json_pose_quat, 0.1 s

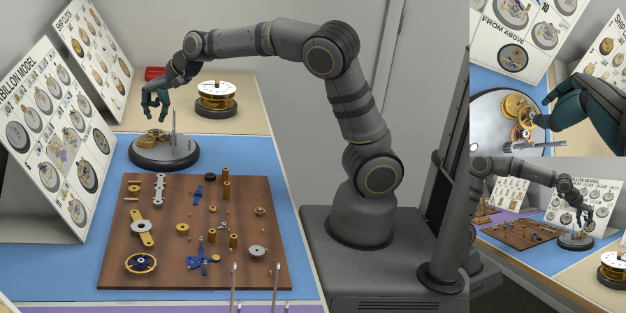R 519 -243 942, 3 3 -100, 88 -48 1, 11, tips 13 22 104, 13 54 106, 5 37 59. Base. Camera 426 936 1477, -8 -88 -47, -100 6 6
{"arm": {"position": [0.519, -0.243, 0.942], "rotation": [0.007, -0.861, -0.508, -0.022], "gripper": 0.011, "thumb": [0.013, 0.022, 0.104], "index": [0.013, 0.054, 0.106], "middle": [0.005, 0.037, 0.059]}, "base": [0.000, 0.000, 0.000]}

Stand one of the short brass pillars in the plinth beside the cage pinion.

{"arm": {"position": [0.509, -0.197, 0.973], "rotation": [0.006, -0.878, -0.479, -0.022], "gripper": 0.010, "thumb": [0.013, 0.023, 0.104], "index": [0.013, 0.055, 0.106], "middle": [0.005, 0.037, 0.060]}}
